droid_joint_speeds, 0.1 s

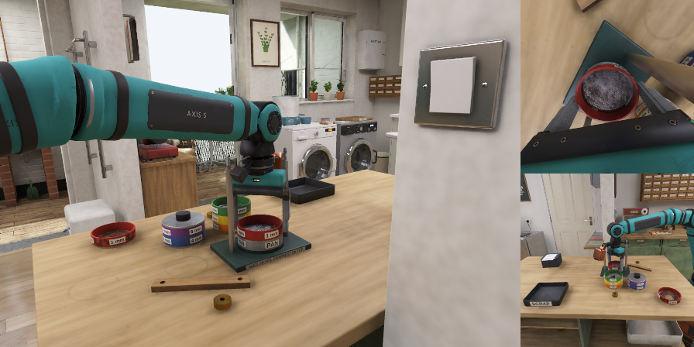R joints 1 23 76 0 82 -25, 883 -17 59, 0 0 -100, -40 92 0, 103. Base. Camera 324 -435 342, 78 58 -23, 59 -81 -2

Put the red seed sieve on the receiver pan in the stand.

[0.00, 0.00, 0.00, 0.00, 0.00, 0.00, 0.00, 0.000, 0.000, 0.00]
